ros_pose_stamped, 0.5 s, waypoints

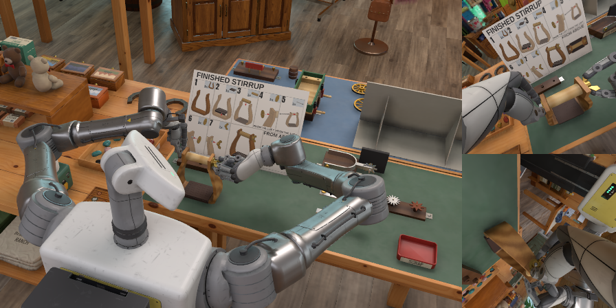R 616 23 156, 27 94 -21, -93 21 -29, 11, tips 15 31 134, 16 69 135, 7 47 80, -11 44 72. L 618 156 160, -20 -18 -96, -98 -2 21, 0, tips 18 -45 133, 17 -67 135, 7 -49 67, -11 -47 60. Base. Camera -523 -393 1183, 74 24 -63, 34 -94 3
right_pose: {position: {x: 0.6163, y: 0.0227, z: 0.1555}, orientation: {x: -0.557, y: 0.545, z: 0.295, w: 0.553}}
right_gripper: {position: 0.0105}
right_thumb: {thumb_x: 0.0154, thumb_y: 0.0315, thumb_z: 0.1345}
right_index: {index_x: 0.0163, index_y: 0.0689, index_z: 0.1353}
right_middle: {middle_x: 0.0069, middle_y: 0.0475, middle_z: 0.0802}
right_ring: {ring_x: -0.0111, ring_y: 0.0437, ring_z: 0.0715}
left_pose: {position: {x: 0.6180, y: 0.1560, z: 0.1605}, orientation: {x: 0.715, y: -0.686, z: -0.010, w: 0.135}}
left_gripper: {position: 0.0000}
left_thumb: {thumb_x: 0.0177, thumb_y: -0.0445, thumb_z: 0.1329}
left_index: {index_x: 0.0175, index_y: -0.0672, index_z: 0.1350}
left_middle: {middle_x: 0.0072, middle_y: -0.0485, middle_z: 0.0673}
left_ring: {ring_x: -0.0108, ring_y: -0.0469, ring_z: 0.0601}
base: {forward: 0.0000, left: 0.0000, turn_left: 0.000}

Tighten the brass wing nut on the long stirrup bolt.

right_pose: {position: {x: 0.6164, y: 0.0201, z: 0.1528}, orientation: {x: -0.593, y: 0.393, z: 0.197, w: 0.675}}
right_gripper: {position: 0.0000}
right_thumb: {thumb_x: 0.0171, thumb_y: 0.0395, thumb_z: 0.1319}
right_index: {index_x: 0.0152, index_y: 0.0702, index_z: 0.1354}
right_middle: {middle_x: 0.0069, middle_y: 0.0474, middle_z: 0.0802}
right_ring: {ring_x: -0.0110, ring_y: 0.0437, ring_z: 0.0716}
left_pose: {position: {x: 0.6184, y: 0.1553, z: 0.1604}, orientation: {x: 0.716, y: -0.685, z: -0.007, w: 0.132}}
left_thumb: {thumb_x: 0.0167, thumb_y: -0.0779, thumb_z: 0.1154}
left_index: {index_x: 0.0270, index_y: -0.0176, index_z: 0.1023}
left_middle: {middle_x: 0.0072, middle_y: -0.0486, middle_z: 0.0673}
left_ring: {ring_x: -0.0108, ring_y: -0.0470, ring_z: 0.0601}
